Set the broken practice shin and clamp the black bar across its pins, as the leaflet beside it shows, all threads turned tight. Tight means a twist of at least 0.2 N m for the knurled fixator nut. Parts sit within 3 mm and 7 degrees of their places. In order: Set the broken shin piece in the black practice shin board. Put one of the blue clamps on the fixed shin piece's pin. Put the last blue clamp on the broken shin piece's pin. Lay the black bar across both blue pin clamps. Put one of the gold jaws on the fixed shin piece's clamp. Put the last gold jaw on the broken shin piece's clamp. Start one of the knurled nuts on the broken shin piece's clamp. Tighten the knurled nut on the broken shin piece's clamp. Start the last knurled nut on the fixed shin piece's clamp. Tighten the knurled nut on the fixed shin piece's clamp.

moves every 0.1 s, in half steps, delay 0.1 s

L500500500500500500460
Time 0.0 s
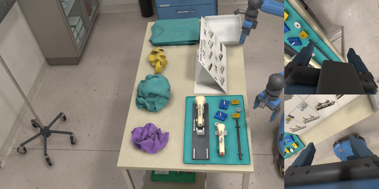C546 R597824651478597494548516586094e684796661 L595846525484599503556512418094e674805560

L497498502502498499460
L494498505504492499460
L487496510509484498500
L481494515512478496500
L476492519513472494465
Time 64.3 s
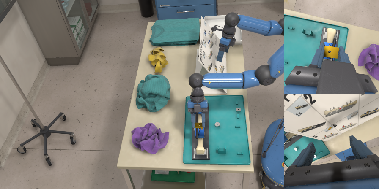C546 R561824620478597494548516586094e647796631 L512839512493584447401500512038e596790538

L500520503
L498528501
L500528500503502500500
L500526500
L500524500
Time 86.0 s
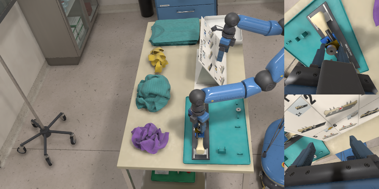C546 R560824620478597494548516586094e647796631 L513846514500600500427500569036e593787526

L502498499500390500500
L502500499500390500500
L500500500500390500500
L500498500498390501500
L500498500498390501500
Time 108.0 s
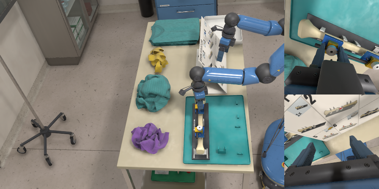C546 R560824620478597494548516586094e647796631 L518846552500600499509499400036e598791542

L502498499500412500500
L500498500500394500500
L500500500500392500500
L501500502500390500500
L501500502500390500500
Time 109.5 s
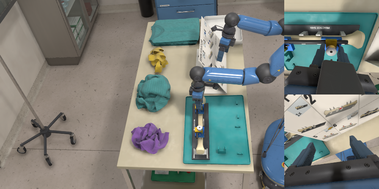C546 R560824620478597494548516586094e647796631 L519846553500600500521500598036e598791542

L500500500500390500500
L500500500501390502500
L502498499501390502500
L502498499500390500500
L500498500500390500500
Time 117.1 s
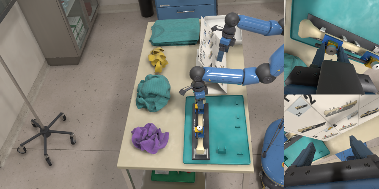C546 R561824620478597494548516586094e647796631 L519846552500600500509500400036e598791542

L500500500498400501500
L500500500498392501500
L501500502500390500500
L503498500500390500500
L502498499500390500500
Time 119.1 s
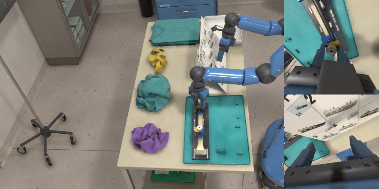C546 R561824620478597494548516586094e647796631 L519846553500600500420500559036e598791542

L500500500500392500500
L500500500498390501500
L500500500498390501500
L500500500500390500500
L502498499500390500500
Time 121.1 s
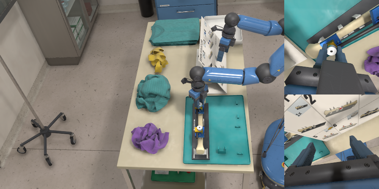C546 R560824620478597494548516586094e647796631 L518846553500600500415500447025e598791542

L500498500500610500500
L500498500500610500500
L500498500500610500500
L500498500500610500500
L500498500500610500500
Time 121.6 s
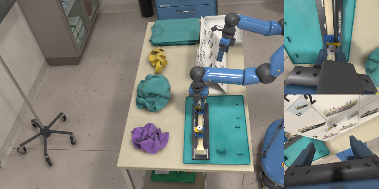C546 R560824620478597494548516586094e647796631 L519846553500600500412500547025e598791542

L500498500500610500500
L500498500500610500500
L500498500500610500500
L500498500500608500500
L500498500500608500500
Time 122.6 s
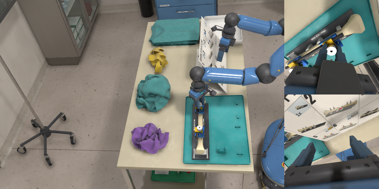C546 R560824620478597494548516586094e647796631 L519846552500600500584500554025e598791541

L500498500500610500500
L501498502500610500500
L501498502500610500500
L501498502500610500500
L500498500500610500500
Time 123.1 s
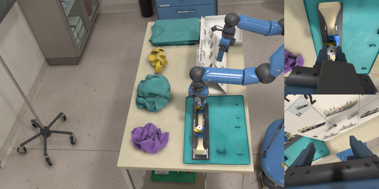C546 R560824620478597494548516586094e647796631 L518846553501600500589499454025e597791542

L500500500501608502500
L500498500501610502500
L500498500500602500500
L500498500500564500500
hold
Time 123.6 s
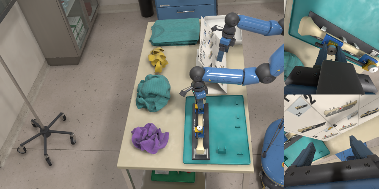C546 R560824620478597494548516586094e647796631 L518846553500600500513500401025e598791542

hold
hold
L500498500500500500510
hold
hold
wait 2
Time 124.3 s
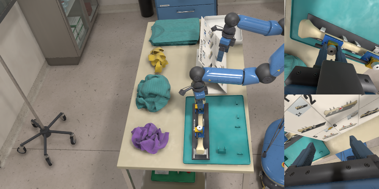C546 R560824620478597494548516586094e647796631 L518846553500600500509500400029e598791542

L503500500
L503500500500476500500
L502500499500432500500
L500500500500402500500
L500500500500394500500
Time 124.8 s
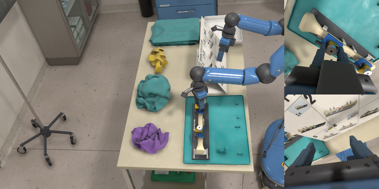C546 R560824620478597494548516586094e647796631 L519846552500600500541500409035e598791542

L500498500500392500500
L500498500500392500500
L501500502500392500500
L501500502500392500500
L502500499499392498500
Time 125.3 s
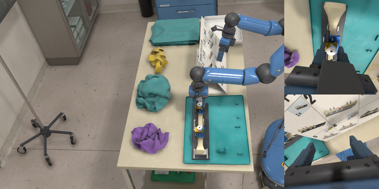C546 R560824620478597494548516586094e647796631 L519846553500600500599500488035e598791542

L502500499499392498500
L500498500500392500500
L500498500500392500500
L500500500500394500500
L500500500500394500500
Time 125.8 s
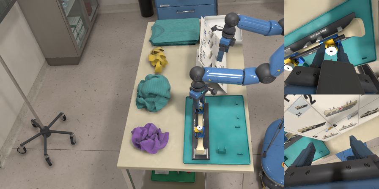C546 R560824620478597494548516586094e647796631 L519846553500600500562500579035e598791542

L501500502500392500500
L500500500500392500500
L500498500500392500500
L502498499500392500500
L502500499500392500500
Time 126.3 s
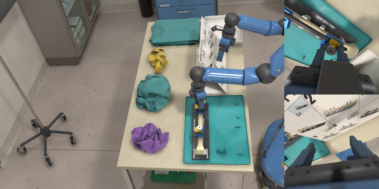C546 R560824620478597494548516586094e647796631 L518846553500600500465500594035e598791542

L500500500500392500500
L500498500500392500500
L500498500500392500500
L500500500500392500500
L500500500500392500500
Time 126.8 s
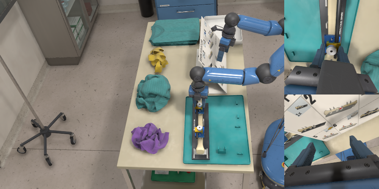C546 R560824620478597494548516586094e647796631 L519846553500600500402500518035e598791541

L501500502500392500500
L501498502498392501500
L500498500498392501500
L500500500500392500500
L502500499500418500500
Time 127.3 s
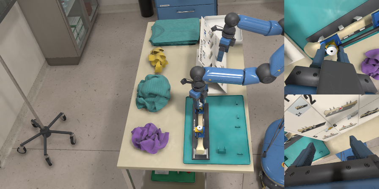C546 R560824620478597494548516586094e647796631 L519846553500600500433500425035e598791542

L502500499500462500500
L500500500500490500500
hold
L500498500
L500498500500500500464
hold
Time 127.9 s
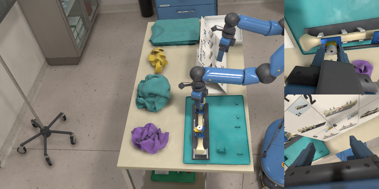C546 R560824620478597494548516586094e647796631 L518846553500600500456500410035e598791542

hold
L502500499
hold
hold
L502500499500524500500
L502500499500566500500
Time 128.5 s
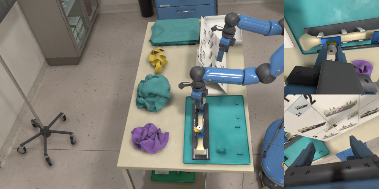C546 R560824620478597494548516586094e647796631 L518846553500600500456500410026e598791542

L500500500500596500500
L500500500500604500500
L500500500500604500500
L500500500500606500500
L500500500500606500500
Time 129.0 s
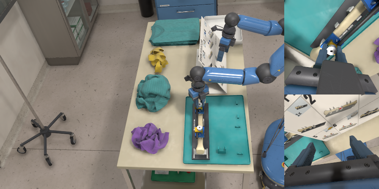C546 R561824620478597494548516586094e647796631 L518846553500600500404500471025e598791542

L500500500500604500500
L500500500500604500500
L500500500500606500500
L500500500500604500500
L500500500500604500500
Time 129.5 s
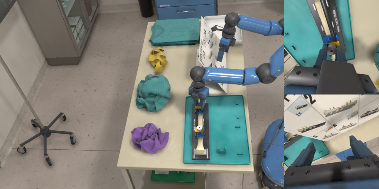C546 R561824620478597494548516586094e647796631 L519846553500600500424500565025e598791542

L500500500500606500500
L500500500500606500500
L500500500500604500500
L500500500500604500500
L500500500500606500500
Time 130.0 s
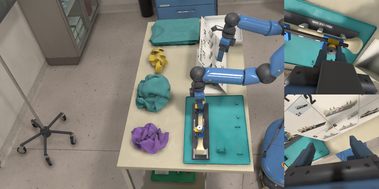C546 R561824620478597494548516586094e647796631 L519846553500600500513500599025e598791541

L500500500500606500500
L498500501500604500500
L498500501500604500500
L501500502500606500500
L501500502500606500500
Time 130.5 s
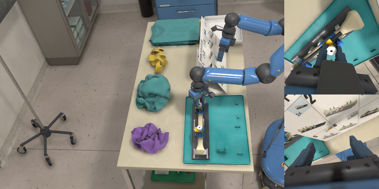C546 R561824620478597494548516586094e647796631 L519846552501600500590499543025e597791542

L501500502500604500500
L501500502500604500500
L501500502500606500500
L501500502500606500500
L501500502500606500500
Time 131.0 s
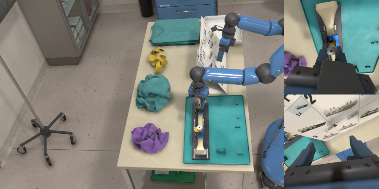C546 R560824620478597494548516586094e647796631 L518846552500600500585500448025e598791542

L501500502500608500500
L500500500500584500500
L500500500500542500500
hold
hold
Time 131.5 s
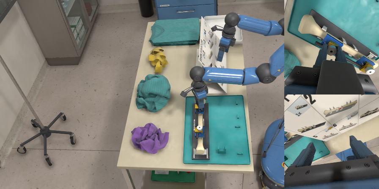C546 R561824620478597494548516586094e647796631 L519846553500600500525500403026e598791542

hold
hold
L500500500500500500534
hold
hold
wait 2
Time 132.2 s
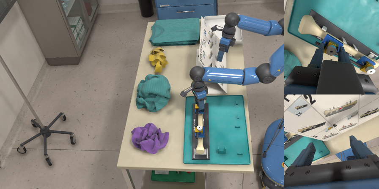C546 R560824620478597494548516586094e647796631 L519846553500600500524500403048e598791542

hold
L500494500501500502500
L502484499
L504468499502500509500
L510448500503498520500
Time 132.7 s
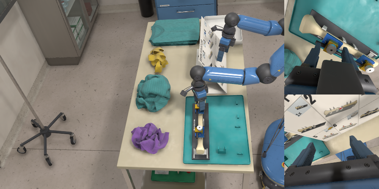C546 R560824620478597494548516586094e647796631 L519844553499600500524501403060e598791541

L519440498504496528500
L530440496506496533500
L539444495507496535500
L543446494506496536500
L545450495506496536500
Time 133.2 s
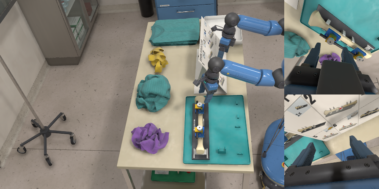C546 R561824620478597494548516586094e647796631 L526828552470595505526513404060e615800539

L546452494506498536500
L541460493505498532500
L530472496505498522500
L517484499502498512500
hold
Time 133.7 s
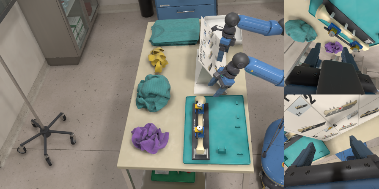C546 R561824620478597494548516586094e647796631 L536818550445583508523524406060e638805536

L500500500
L499502498500500500500
hold
hold
hold
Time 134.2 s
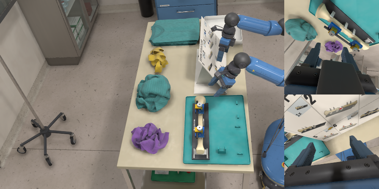C546 R560824620478597494548516586094e647796631 L536818550444583507523524406060e640805536

hold
L503500500
hold
hold
L500500500
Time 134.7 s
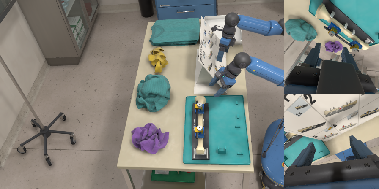C546 R560824620478597494548516586094e647796631 L537818550444583507523524406060e640805536

hold
hold
hold
hold
hold
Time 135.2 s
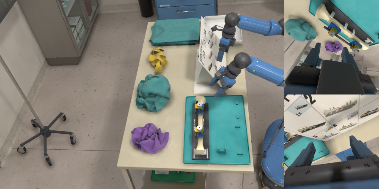C546 R561824620478597494548516586094e647796631 L537818550444583507523524406060e640805536

hold
hold
hold
hold
hold
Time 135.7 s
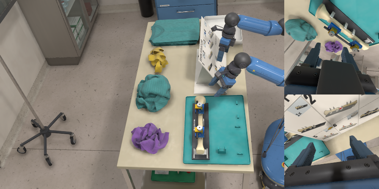C546 R560824620478597494548516586094e647796631 L537818550444583507523524406060e640805536

done
